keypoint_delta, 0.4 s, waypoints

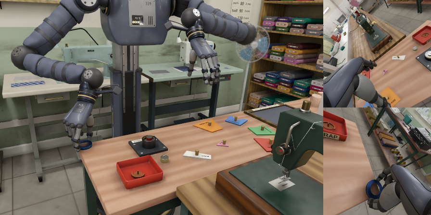R -241 424 729, 0 100 -1, -28 -1 -96, 31, tips 15 14 124, 15 77 125, 6 43 67, -9 40 59, -21 40 53. L 141 221 875, 0 100 0, -44 0 90, 96, tips 15 12 123, 21 -106 124, 4 -106 125, -13 -107 122, -28 -104 102. Camera 434, 1 36 93, 100 -4 0

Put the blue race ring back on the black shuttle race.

R500496500497500487505500515t501507499i501493499m500501497r499502498l500501499 L500500500
